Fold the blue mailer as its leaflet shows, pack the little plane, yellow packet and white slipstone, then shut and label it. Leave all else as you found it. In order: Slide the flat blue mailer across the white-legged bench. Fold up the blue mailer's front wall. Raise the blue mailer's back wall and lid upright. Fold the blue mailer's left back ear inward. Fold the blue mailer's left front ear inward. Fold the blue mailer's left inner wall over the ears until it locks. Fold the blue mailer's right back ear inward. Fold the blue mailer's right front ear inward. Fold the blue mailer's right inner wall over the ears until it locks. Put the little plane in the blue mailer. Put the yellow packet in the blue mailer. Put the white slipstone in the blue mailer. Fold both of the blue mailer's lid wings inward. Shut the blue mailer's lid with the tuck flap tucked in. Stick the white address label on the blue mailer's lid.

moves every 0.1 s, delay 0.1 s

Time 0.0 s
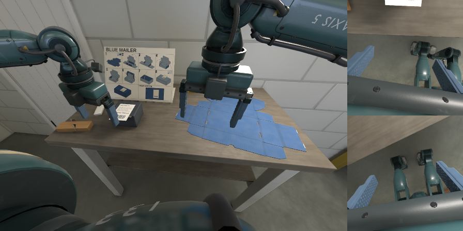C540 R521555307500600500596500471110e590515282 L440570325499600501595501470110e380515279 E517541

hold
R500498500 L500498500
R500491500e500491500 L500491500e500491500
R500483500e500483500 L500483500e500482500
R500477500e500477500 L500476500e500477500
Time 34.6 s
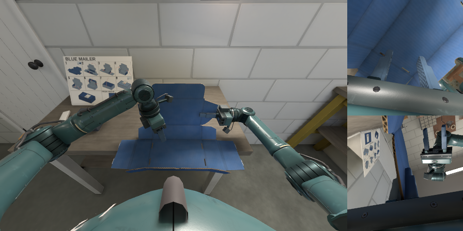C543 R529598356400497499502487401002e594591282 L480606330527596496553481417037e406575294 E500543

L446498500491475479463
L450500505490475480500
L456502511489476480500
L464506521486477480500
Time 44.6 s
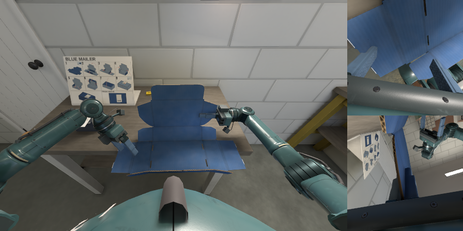C543 R529599356400499497503487401002e594591283 L454617319536591478575458450099e386579271 E500543

L544502503513531508500
L553503503513531508500
L558504503513531507500
L562505503514532507500e553494537
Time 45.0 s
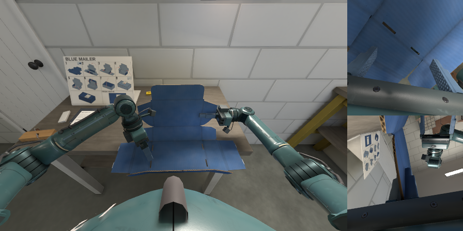C543 R529599356400499497503487401002e594591283 L473618320516597484547478415099e401581286 E500543

L561506503513530508500e553485536
L553510503511525506500e549488526
L545516503508519504500e543497515
L530520501504510502500
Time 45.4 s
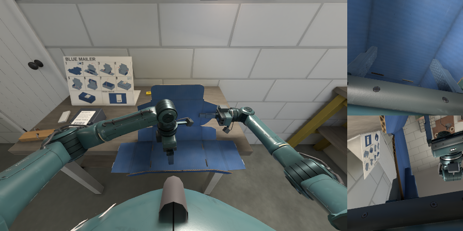C543 R529599356400499497503487401002e594591283 L497622322501600497509497400099e424578301 E500543

L518522501
R499501500 L508519500
R499499500 L502515501
R500496501498501497500 L500509504
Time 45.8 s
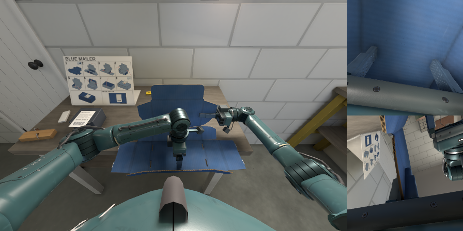C543 R529598356400499497503487401002e594591283 L504629322500600500504500400099e433580301 E500543

R500493502495501497500 L500507509
R501493504493501497500 L499507513499501500500
R501493505492501498500 L499507515499502499500
R500494504492502498500e507493501 L498508515
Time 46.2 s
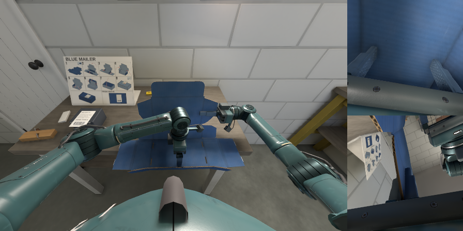C542 R529596357400500498502480402002e595590283 L505629326500600501503501400099e434579302 E500543

R500495504492502498500 L498508515
R500497503491501499500 L498508514498502500500
R499498502492500499500 L498508513
R499498501493500499500 L498508511
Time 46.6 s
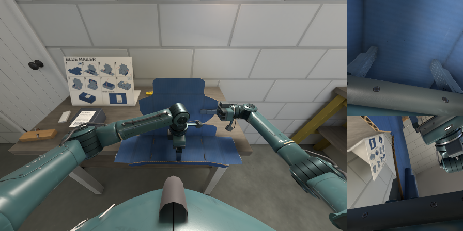C542 R530595358400501501499470405002e597589284 L504630332500600500502500400099e435578303 E500543

R498499500 L498508508
R498501495503499499500
R498504490512499499500
R498509487516499499500
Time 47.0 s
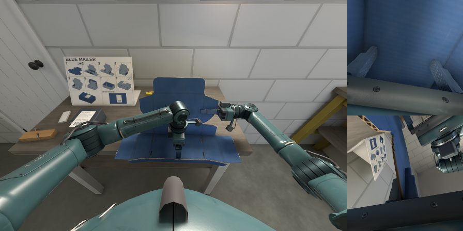C542 R530594357400501502498472404002e597589283 L504630334500600500501500400099e436577304 E500543

R499514488514499499500
R499516491508499499500
R499517495
hold
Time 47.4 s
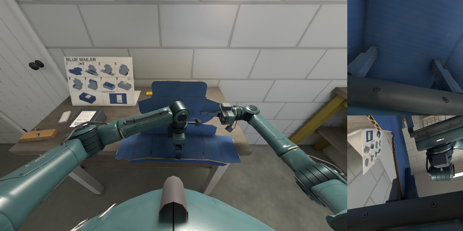C542 R530594354400501502498492400002e599591280 L504630334500600500501500400099e436577304 E500543

hold
R499517495 L499509503
R499518493 L499510504
R499521493 L499511506
R499525495496499498500 L499511507
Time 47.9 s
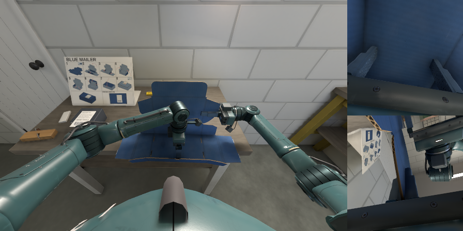C542 R530594354400501502498493400002e599591280 L505630335500600500501500400099e437577304 E500543

R498526496
hold
hold
R499526494 L500509505
R499526490 L500508505
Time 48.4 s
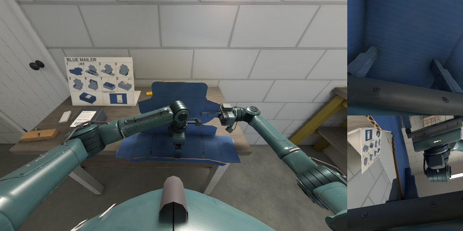C542 R530594354400500502498493400002e600591280 L504630335500600500500500400099e437577305 E500543

L500506504
L500503503
L501496501
L501489500
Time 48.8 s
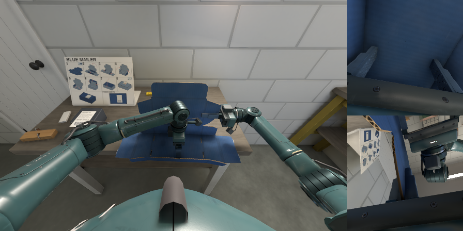C542 R530594351400500502498493400002e601592278 L504630335500600500500500400099e437577305 E500543

L501489500
L500495501500500500500
hold
hold
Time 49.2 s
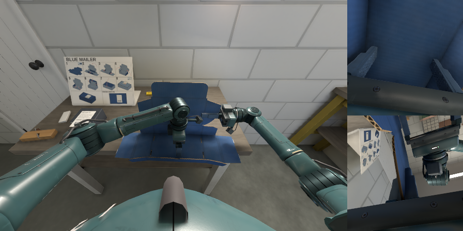C542 R530594351400500502498492400002e601592277 L505626334500600500501500400099e436576305 E500543

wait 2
L501502503
L501503504
L501503504
hold
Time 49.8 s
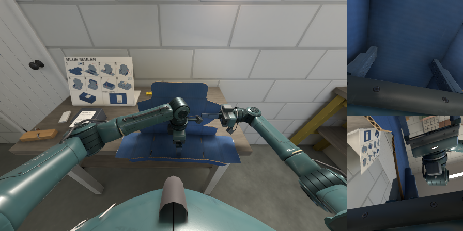C542 R530594351400500502498492400002e601592277 L505626335500600500501500400099e437576305 E500543

hold
L499498501500500500460
R499527496 L493481497499495500460
L484464492499489500460
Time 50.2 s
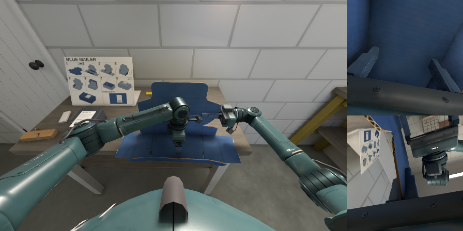C542 R530594351400500502498492400002e601592277 L504625335500600500501500400090e436576305 E500543

R500527495 L473458490497481496460e467489500
R500527496496500497500 L463464492495476492460e452486495
L454477497492473486460e438494482
L448490501490473481460e433504468
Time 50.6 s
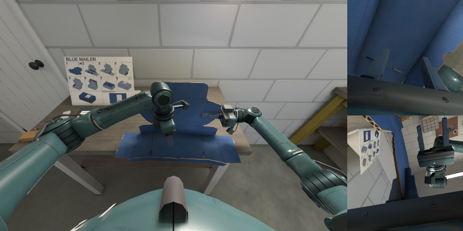C542 R530594351400500502498492400002e601592277 L489607330513599497534493406049e416571302 E500543

L444498504489474479460
L445499506489475479460e442511451
L447500508489474478500e451509449
L451501512488474479500
